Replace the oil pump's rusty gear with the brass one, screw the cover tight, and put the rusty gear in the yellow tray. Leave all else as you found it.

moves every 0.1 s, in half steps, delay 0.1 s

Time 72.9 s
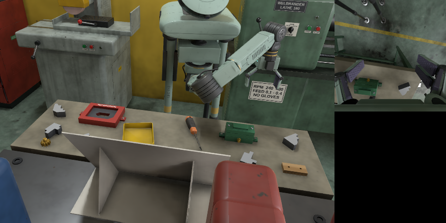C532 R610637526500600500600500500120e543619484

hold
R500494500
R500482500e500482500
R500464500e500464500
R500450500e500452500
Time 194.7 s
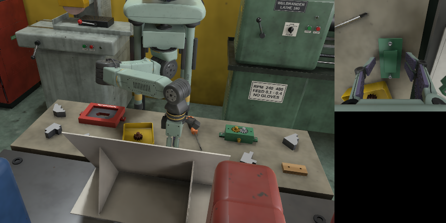C532 R512665445500600500482500402074e445616504

R500504500
hold
hold
hold
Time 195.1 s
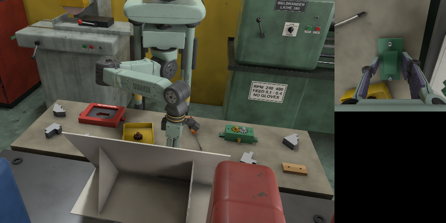C532 R512666445500600500481500402054e445617503

hold
hold
hold
hold
R500478500
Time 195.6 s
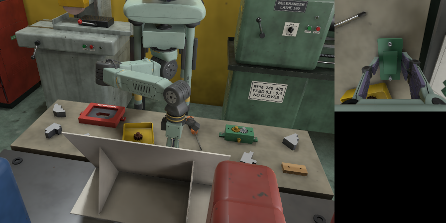C532 R512666445500600500481500402054e445617503

R500454500
R500426500
R503410503
R528420513
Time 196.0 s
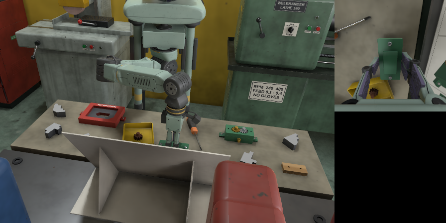C532 R512656445500600500481500402054e446613504

R554446522
R578472533
R589486538500498500500
R593494541
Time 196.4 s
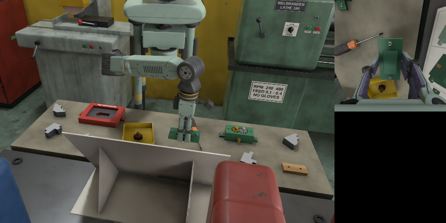C532 R524647450500600500481500402054e452606502

R595496541
R594496543
R592496543
R591496540
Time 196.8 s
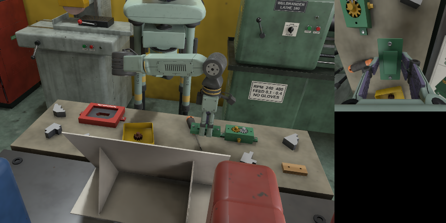C532 R544647459499600500482500402054e463603497

R593496541
R593496541
R591494540
R589494540
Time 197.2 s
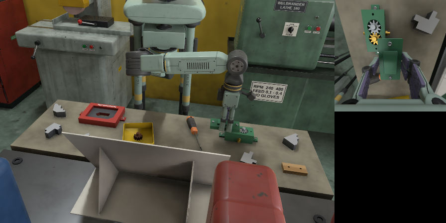C532 R564647467499600500482500402054e477601493

R585498537498498499500
R561512526
R535522515
R511522505501500498500
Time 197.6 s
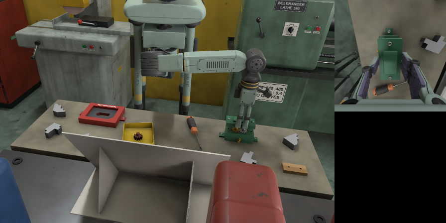C532 R579649474499600499483499401054e491600490

R501510502
R498502501
hold
hold
